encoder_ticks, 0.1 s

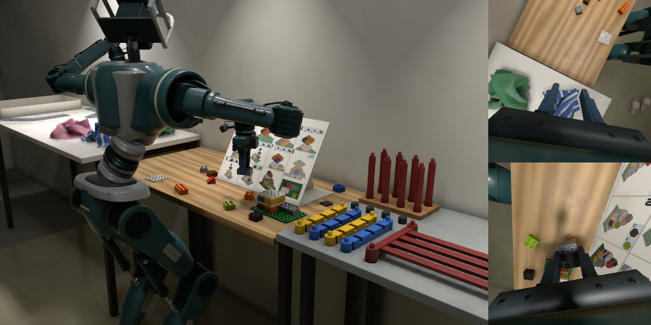R joints 71 66 -83 138 -103 89 136, 296 -223 108, -1 0 -100, 90 45 0, 30. L joints 98 102 -70 98 114 -113 -70, 285 501 322, 9 -33 -94, -97 -24 -1, 40. Torso joints 338. Base. Camera -785 -1367 584, 66 70 -28, 73 -69 -1
2853,2796,1103,3623,879,3057,3595,30,3166,3206,1256,3168,3346,767,1255,40,338,0,0,2048

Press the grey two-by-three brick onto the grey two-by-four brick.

2845,2921,1126,3615,902,3032,3571,0,3166,3206,1257,3168,3345,767,1255,40,338,0,0,2048
